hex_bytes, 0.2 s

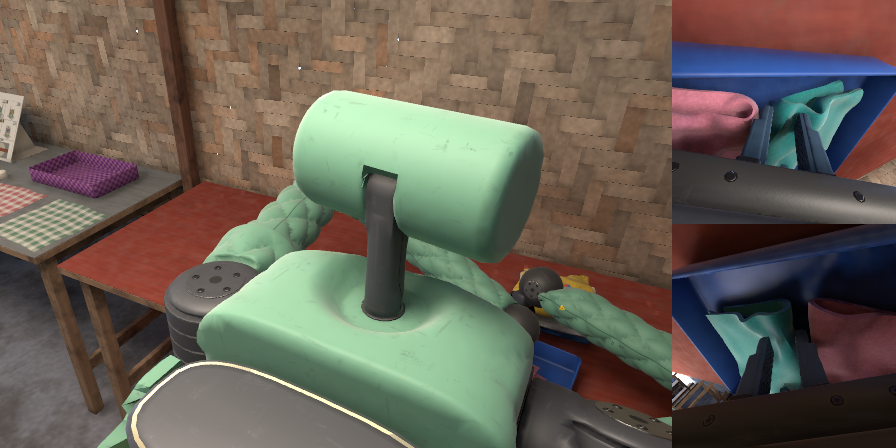R 339 821 893, -48 87 14, 71 47 -52, 24. L 288 822 824, -27 87 42, -71 -47 52, 24. Base. Camera 1644, 0 49 87, 100 0 0

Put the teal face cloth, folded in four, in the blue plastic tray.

7FD7FF7A2800800800C828018067A7800800800C8B800800800
